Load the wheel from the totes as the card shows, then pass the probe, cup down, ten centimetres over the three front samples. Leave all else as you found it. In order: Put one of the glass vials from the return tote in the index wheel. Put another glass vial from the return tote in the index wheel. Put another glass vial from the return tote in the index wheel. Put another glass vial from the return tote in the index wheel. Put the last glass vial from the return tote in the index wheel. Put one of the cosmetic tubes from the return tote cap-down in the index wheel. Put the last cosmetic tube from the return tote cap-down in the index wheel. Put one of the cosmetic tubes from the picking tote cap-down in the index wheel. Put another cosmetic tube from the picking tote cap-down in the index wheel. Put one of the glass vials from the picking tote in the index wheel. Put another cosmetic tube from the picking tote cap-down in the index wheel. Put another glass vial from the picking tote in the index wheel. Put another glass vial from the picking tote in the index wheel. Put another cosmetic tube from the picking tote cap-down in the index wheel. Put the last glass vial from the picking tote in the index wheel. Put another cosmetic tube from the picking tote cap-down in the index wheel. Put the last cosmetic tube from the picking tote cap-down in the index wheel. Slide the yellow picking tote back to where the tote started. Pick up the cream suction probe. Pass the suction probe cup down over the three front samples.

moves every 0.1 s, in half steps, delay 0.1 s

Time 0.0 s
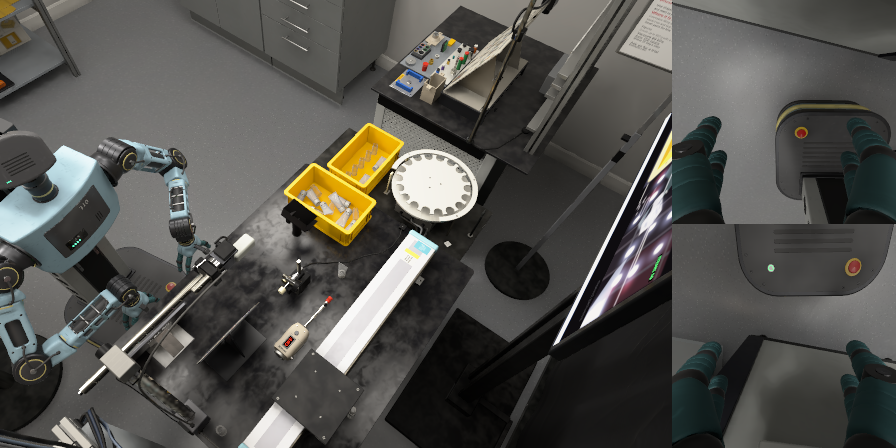C558 R350884392500600500543500590112t519434631i519566631m481566631r481434631e300832335 L384887451500600500457500410112t519566631i519434631m481434631r481566631e360835524

hold
R498496499 L500496500
R498486499e500486500 L500486500e500486500
R500472500e500472500 L500470500e500472500
R499456502e500456500 L497456501e500456500
R499444502e503450499 L497444501e500450500
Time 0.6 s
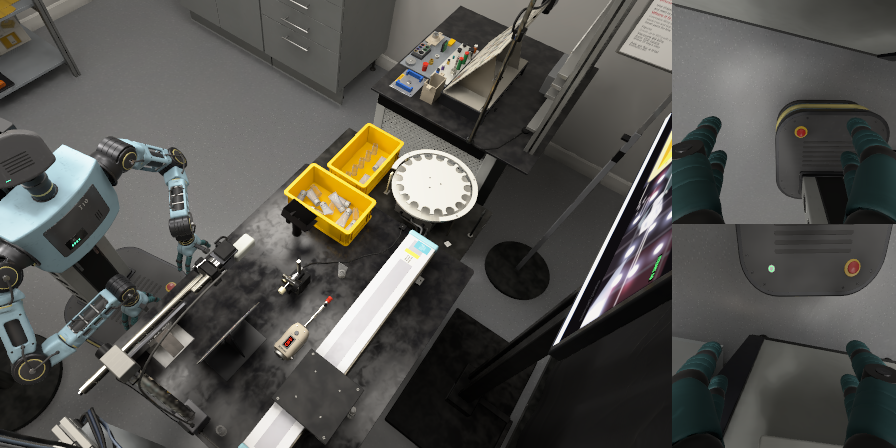C558 R350882392500600500543500590112t519434631i519566631m481566631r481434631e300830335 L384884451500600500457500410112t519566631i519434631m481434631r481566631e360833524

R497436501e503446499 L497438501e502448501
R498440499e501448498 L500440500e503448499
R498446499e500450500 L500446500e501450498
R500450500e500450500 L500450500e500450500
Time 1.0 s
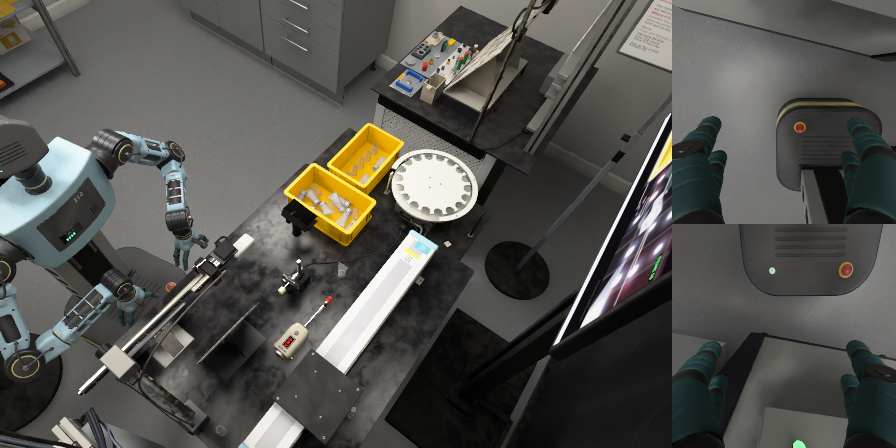C558 R350871393500600500543500590112t519434631i519566631m481566631r481434631e300822335 L384874451500600500457500410112t519566631i519434631m481434631r481566631e361824524

R500450500e500450500 L498450499e500450500
R500450500e500450500 L497448501e500450500
R498450499e500450500 L497448501e500450500
R497448501e500450500 L499448502e500450500
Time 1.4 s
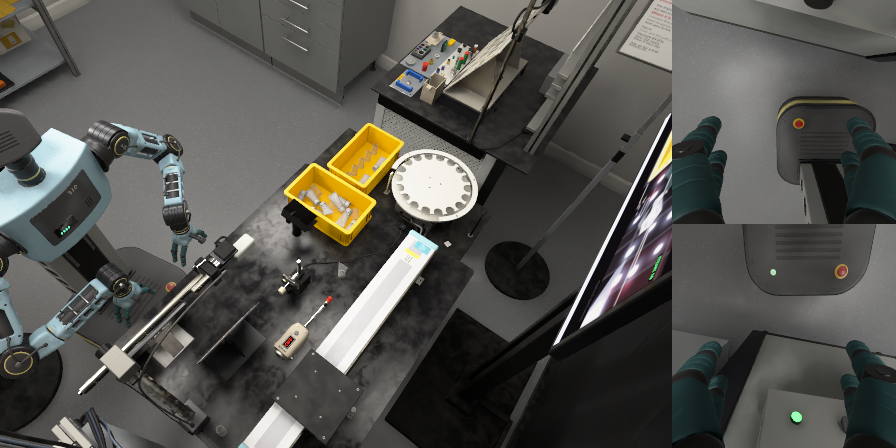C558 R350862392500600500543500590112t519434631i519566631m481566631r481434631e300811335 L384864451500600500457500410112t519566631i519434631m481434631r481566631e360813524

R497448501e500450500 L498450499e500450500
R499452502e500450500 L498452499e500450500
R500452500e500450500 L498450499e500450500
R498456499e500450500 L500454500e500450500
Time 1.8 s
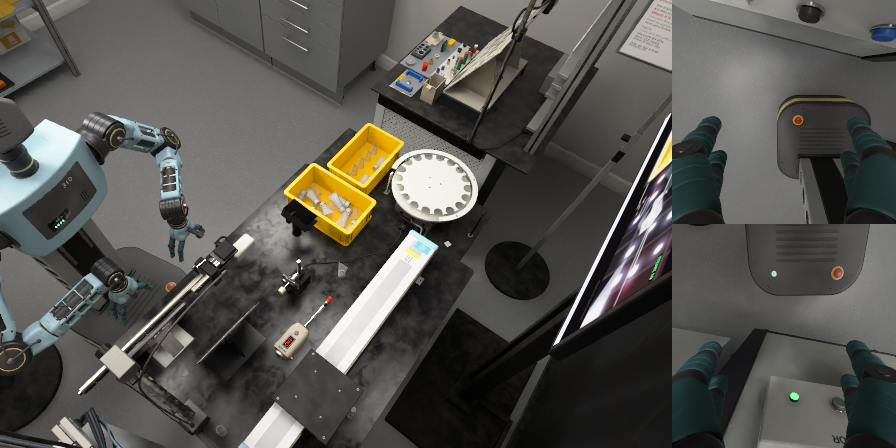C558 R350854393500600500543500590112t519434631i519566631m481566631r481434631e300804335 L384857451500600500457500410112t519566631i519434631m481434631r481566631e361807524

R498464499e497452501 L500464500e498452499
R497478501 L499480502
hold
hold
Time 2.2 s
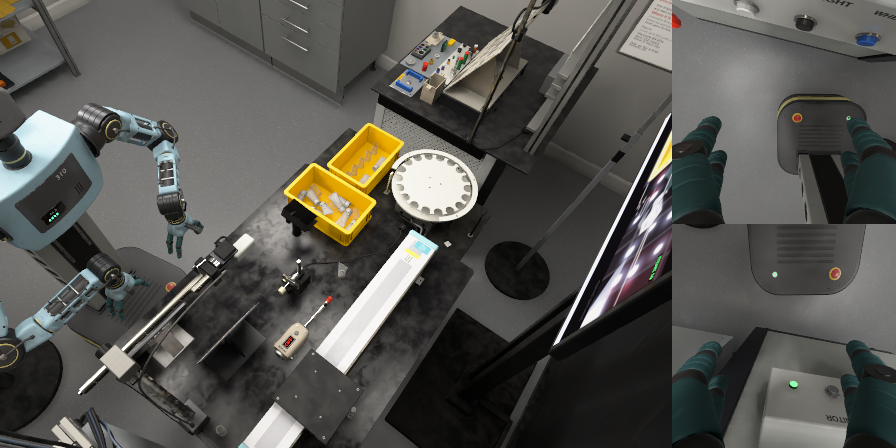C558 R350847392500600500543500590112t519434631i519566631m481566631r481434631e300796335 L384850451500600500457500410112t519566631i519434631m481434631r481566631e360799524

L498496499
hold
hold
R498474499t500503500i500497500m500497500r500503500 L503478486496502494500t500497500i500504500m500504500r500496500
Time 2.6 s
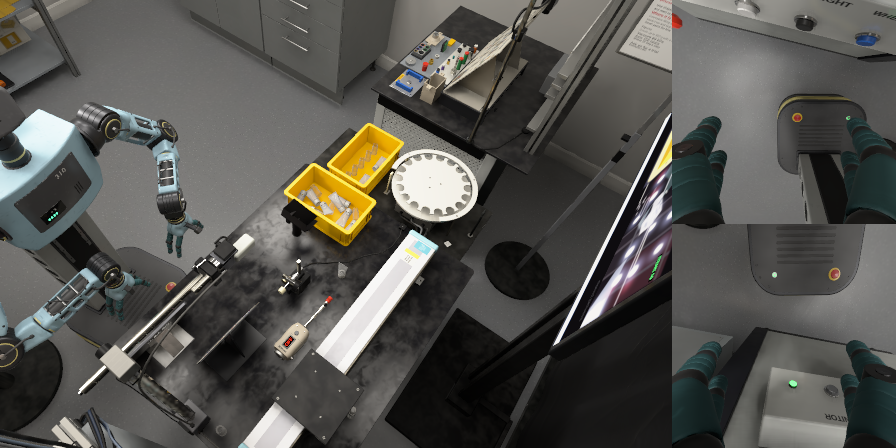C558 R350847393500600500543500590112t519434631i519566631m481566631r481434631e300796335 L384850451500600500457500410112t519566631i519434631m481434631r481566631e360799524

R500444500t500512500i500488500m500488500r500512500 L510454467494502490500t500488500i500512500m500512500r500488500
R504402496501504498500e527480487 L520422443489506481500t500488500i500512500m500512500r500488500
R509374491501512498500t500511500i500489500m500489500r500511500e550454471 L525398423485506477500t500489500i500511500m500511500r500489500
R522358475501528494500t500511499i500490499m500490499r500510499e565422452 L529380412481508470500t500489500i500511500m500511500r500489500
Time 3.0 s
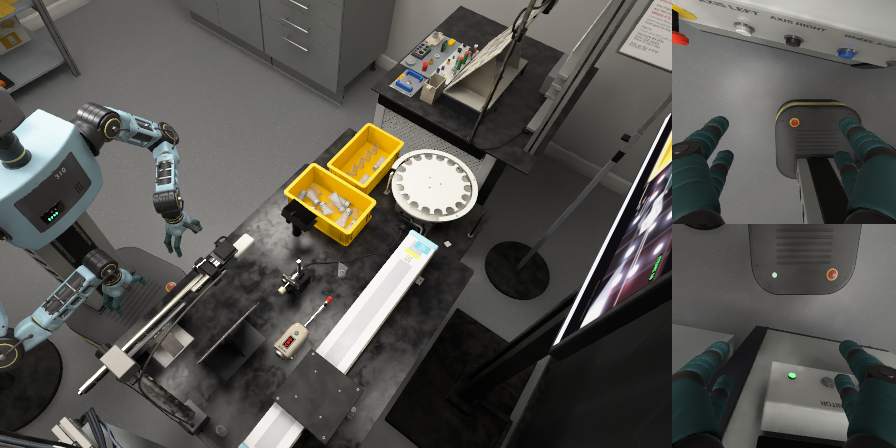C558 R350839392500600500543500590097t519444631i519557632m481557632r481443632e302794334 L386843446505600497456499410097t519556631i519443632m481443632r481557631e362800521

R534354459500544491500t500511500i500489500m500489500r500511500e565396441 L530374405479508470500t500498500i500503500m500503500r500497500
R545356446501558489500t500511500i500489500m500489500r500511500e552378437 L531370403479510470500t500495501i500509501m500509501r500491501
R552356441502566487500t500512500i500488500m500488500r500512500e539364441 L531370403479510470500t500500499i500499500m500499500r500501500
R556356438505572487500t500512500i500489500m500489500r500511500e522360448 L531370403479510470500t500496500i500505500m500505500r500495500e573478396
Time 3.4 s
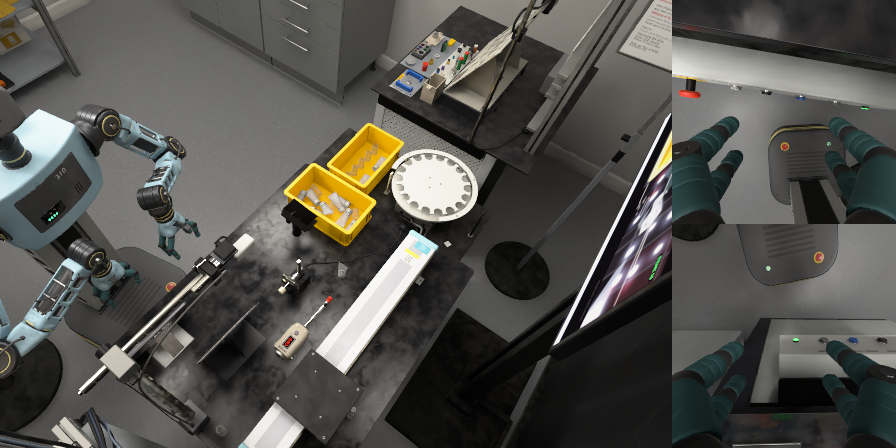C558 R357811385507600500566496575070t519458631i519544631m481544631r481456631e314773322 L393819428524596483450497413080t519548632i519452632m481452632r481548632e373802502

R556356437505576485500t500512500i500489500m500489500r500511500e507366459 L531370403479508470500t500498499i500501499m500501499r500499499e587454403
R556360434508580484500t500507500i500488500m500488500r500512500e495386470 L532370404479508470500t500498500i500504500m500504500r500496500e589434408
R553368435511582483500t500505500i500494500m500494500r500506500 L532370406479510470500i500500499m500500499r500500499e576430411
R541392445511572483500t500504500i500495500m500495500r500505500e488440489 L532370406479510470500e558432411
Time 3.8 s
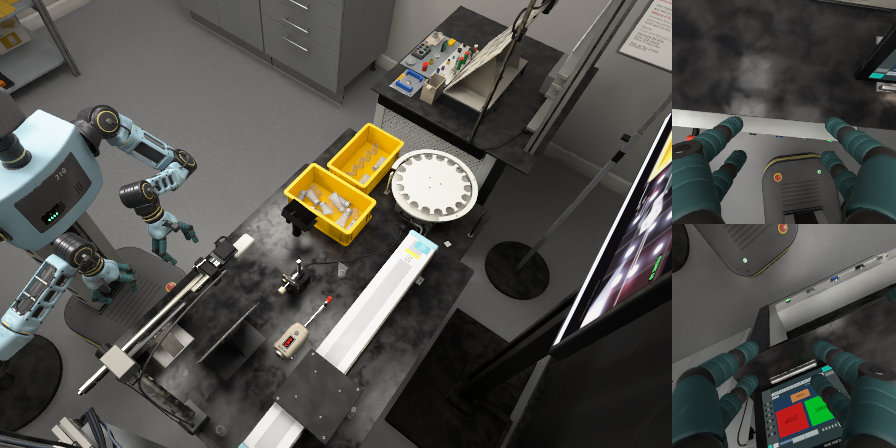C558 R366790375514599498589488544047t519470631i519533631m481533631r481467631e314756317 L398799413538588473446497416075t519546631i519455631m481455631r481546631e384796488

R531416455510560485500i500497499m500497499r500503499e485448490 L532370406479510470500e544434412
R524434465509550487500t500506499i500491498m500491498r500509498e486456493 L532370404478510469500e535430417
R522440466509548487500t500502499i500497499m500497499r500503499 L532372404478510469500e527428424
R526434457513562484500t500499500i500499500m500499500r500501500 L532374406478510469500e522428430
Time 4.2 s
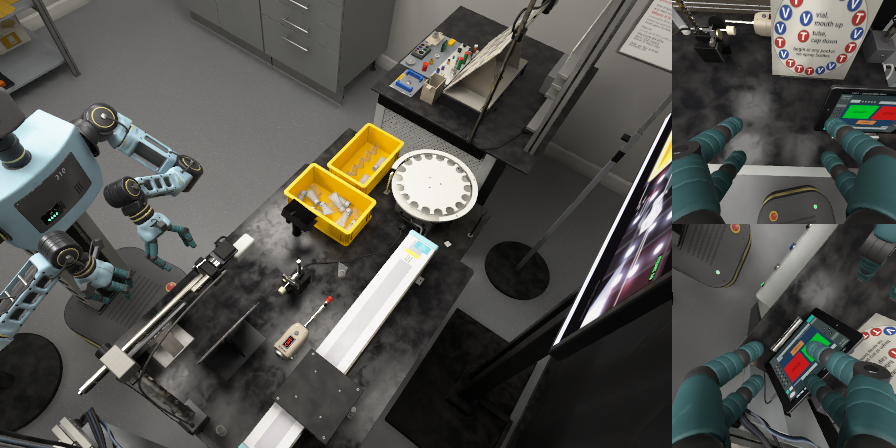C558 R373773366522597498597478505036t519474631i519527631m481527631r481473631e312746315 L404776396551577461441498419075t519545631i519454631m481454631r481546631e394784472

R529426447519578480500 L531380412479508470500e515432438
R528430445522584478500 L524400429481508475500e510444454
R522440451522576479500 L517424448485506481500
R514460464517560484500 L510456471490504488500
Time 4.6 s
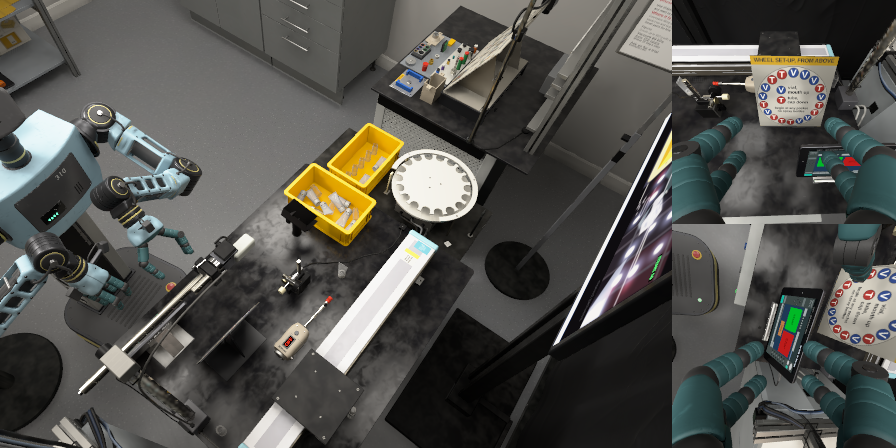C558 R378761357531595496588470462036t519474631i519525631m481525631r481475631e309742314 L410755380561562450437500422075t519545631i519454631m481454631r481546631e397772460

R508474475513546487500
R505482476516548486500
R505484469522560482500
R501490458532576476500
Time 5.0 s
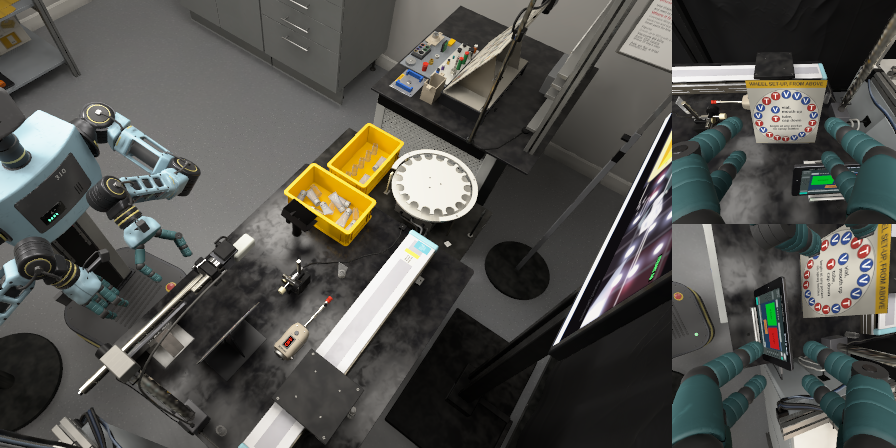C558 R380756351538592494567468433036t519474631i519526631m481526631r481474631e306741313 L411750376563557447436500424075t519545631i519454631m481454631r481546631e397769458

R498502454539586472500
R491516455544590471500
R487524460544588471500
R487526469537572476500
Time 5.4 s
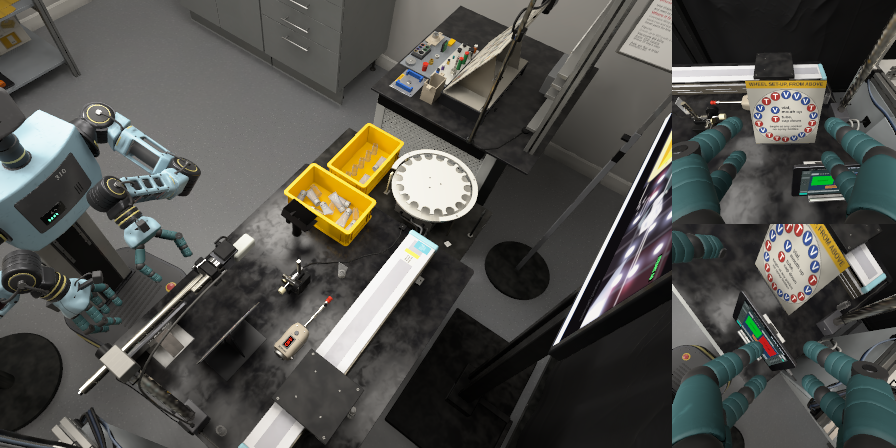C558 R381756343549587493521480404036t519474631i519526631m481526631r481474631e297743312 L411750375563557447435500424075t519545631i519454631m481454631r481546631e397769458

R488520479529554483500
R495512488516530490500
R497504496507514495500
hold
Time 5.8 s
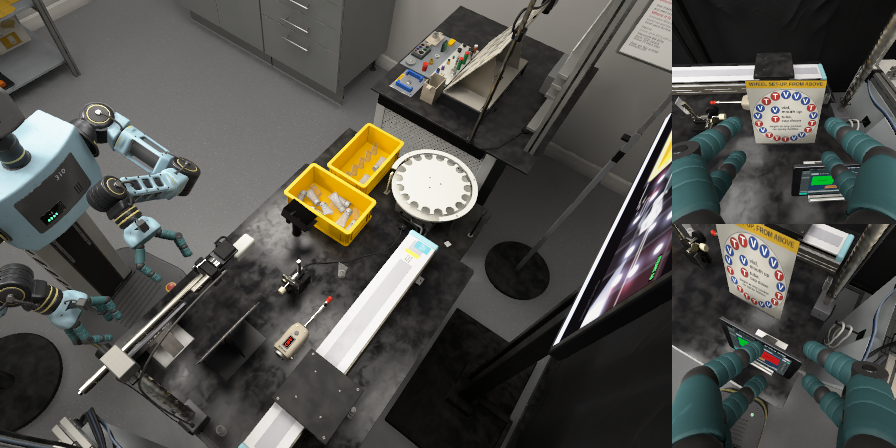C558 R379759338556582490484499401036t519474631i519526631m481526631r481474631e287745311 L411750375563557447435500424075t519545631i519454631m481454631r481546631e397769459

hold
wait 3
R497496505 L499498506
hold
hold
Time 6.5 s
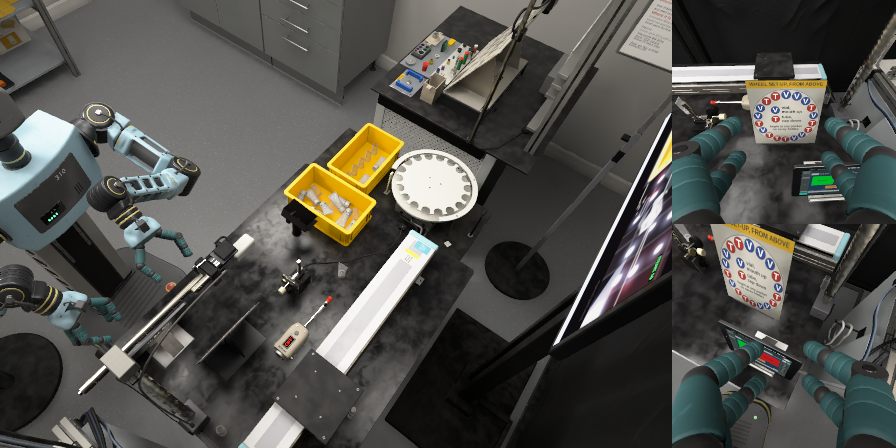C558 R379759338556582490482500402036t519474631i519526631m481526631r481474631e286745311 L411750376563557447436500424075t519545631i519454631m481454631r481546631e397769459

L498498504
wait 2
B500501500
B501505498
B502511496
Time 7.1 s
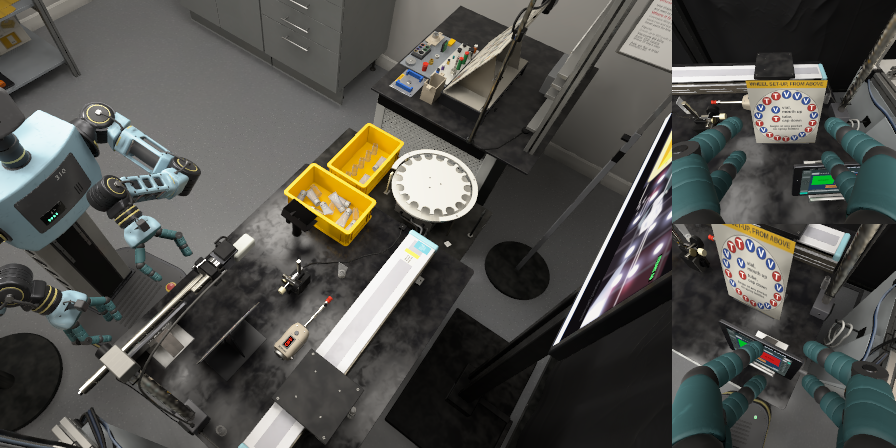C558 R379759338556582490482500402036t519474631i519526631m481526631r481474631e286745311 L411750376563557447436500424075t519545631i519454631m481454631r481546631e397769459

B503517494
B504522493
B505528491
B506534489
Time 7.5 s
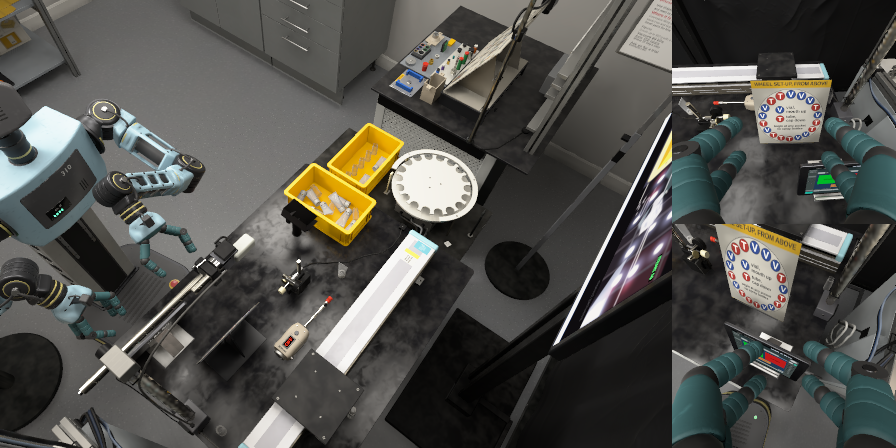C558 R381759343556582489480500402036t519474631i519526631m481526631r481474631e290745319 L415750380562557446434500425075t519545631i519454631m481454631r481546631e403769465

B507539487
B509544485
B510548483
B510553482
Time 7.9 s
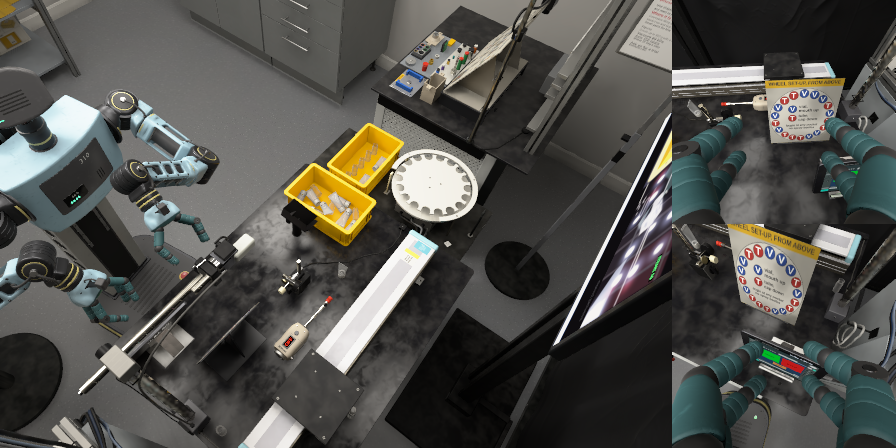C558 R387759352556582487477500403036t519474631i519526631m481526631r481474631e293745330 L421750388560557444432500427075t519545631i519454631m481454631r481546631e411769472

B510557481
B512561480
B513564478
B513567477
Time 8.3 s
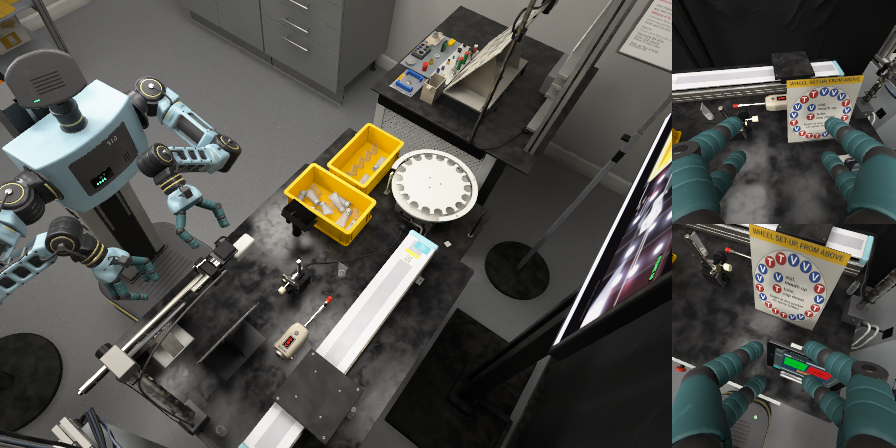C558 R396759367555582484472500404036t519474631i519526631m481526631r481474631e301745349 L432750400557557441428500431075t519545631i519454631m481454631r481546631e427769484

B513570476
B514572476
B515574475
B515575475
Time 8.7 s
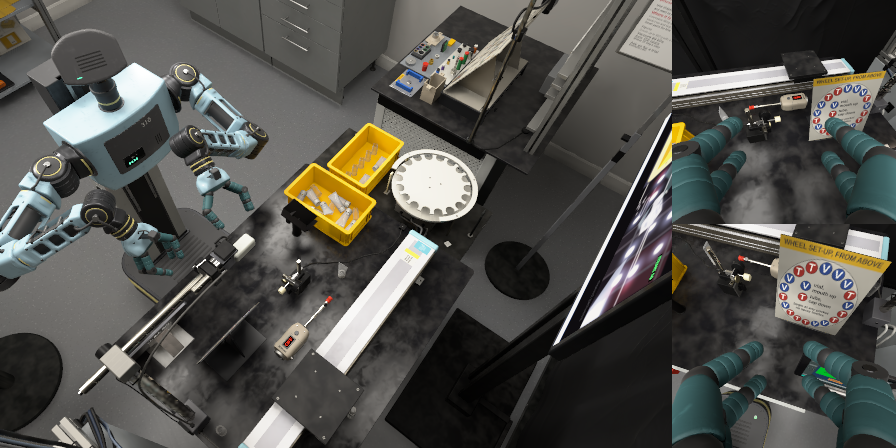C558 R408759383554582480465500406036t519474631i519526631m481526631r481474631e313745373 L447750415553557437423500436075t519545631i519454631m481454631r481546631e447769499

B515576475
B515576474
B515576474
B515575474
